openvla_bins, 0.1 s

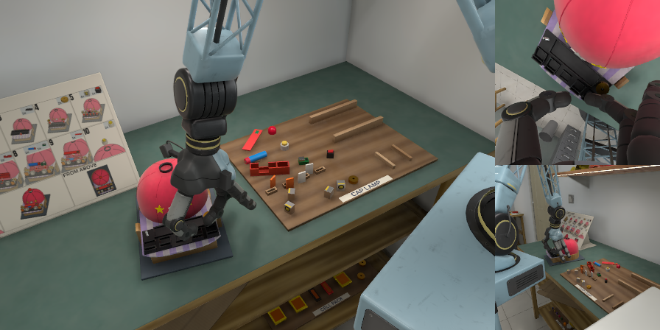R -94 122 761, -9 86 50, 63 -33 70, 21, tips 0 -23 158, 30 122 159, 0 22 162, -30 122 159. Camera 656, -6 -76 -64

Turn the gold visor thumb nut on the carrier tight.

130 129 133 128 128 128 35 128 128 128 128 128 128 128 128 127 128 128 128
